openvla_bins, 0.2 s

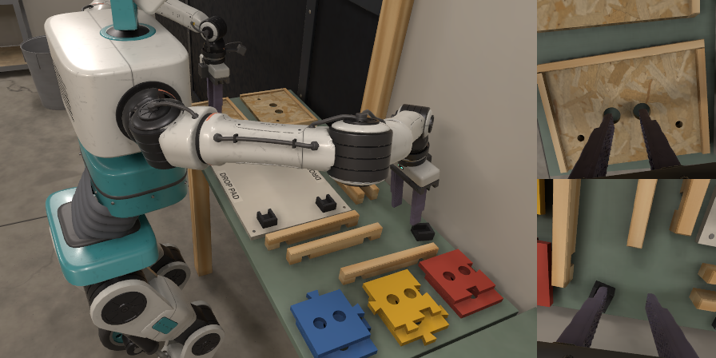R 323 73 1030, 15 72 68, -43 -57 70, 56. L -170 -217 1391, -6 80 60, 45 56 -70, 37. Base. Camera 707, 5 -80 -60

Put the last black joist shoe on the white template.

151 138 119 126 162 149 112 128 128 128 128 128 128 73 128 128 128
